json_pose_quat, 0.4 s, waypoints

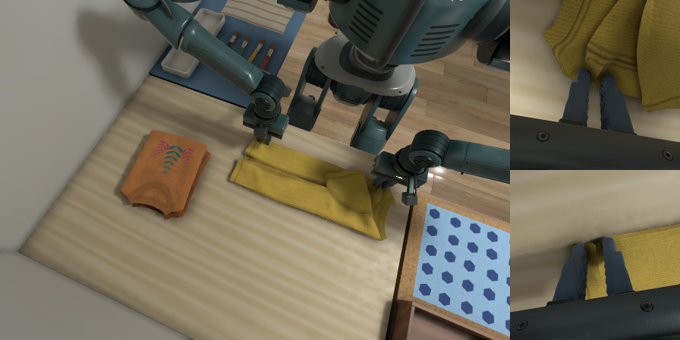R 272 -200 18, 0 0 -100, 0 100 0, 17. L 273 149 17, 0 1 -100, 1 -100 -1, 12. Base. Camera 628 -90 684, -35 -13 -93, -39 92 1
{"right": {"position": [0.272, -0.200, 0.018], "rotation": [0.002, -0.002, -1.000, 0.002], "gripper": 0.017}, "left": {"position": [0.273, 0.149, 0.017], "rotation": [0.004, -1.000, -0.003, 0.001], "gripper": 0.012}, "base": [0.000, 0.000, 0.000]}

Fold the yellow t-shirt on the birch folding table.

{"right": {"position": [0.271, -0.203, 0.018], "rotation": [0.002, -0.006, -1.000, 0.000], "gripper": 0.023}, "left": {"position": [0.274, 0.154, 0.017], "rotation": [0.006, -1.000, 0.001, 0.001], "gripper": 0.022}}
